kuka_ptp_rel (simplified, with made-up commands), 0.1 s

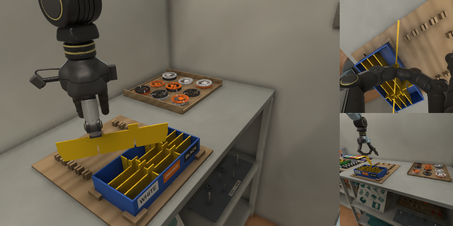R joints -34 29 -14 106 13 44 42, 649 256 1033, 2 4 -100, 87 -48 0, 0, tips 0 -11 159, 30 103 172, 0 8 161, -30 102 172. Torso joints 549. Base. Camera 180 476 1339, 62 -62 -49, -73 -68 -5

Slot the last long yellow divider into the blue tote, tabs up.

PTP_REL {A1 1.23, A2 -0.51, A3 1.07, A4 0.87, A5 -0.42, A6 -0.48, A7 -3.88}
SET_thumb({thumb_x 0.0, thumb_y 1.2, thumb_z -1.7})
SET_index({index_x 0.0, index_y -2.1, index_z 0.4})
SET_middle({middle_x 0.0, middle_y -1.0, middle_z -0.9})
SET_ring({ring_x 0.0, ring_y -1.1, ring_z 0.9})
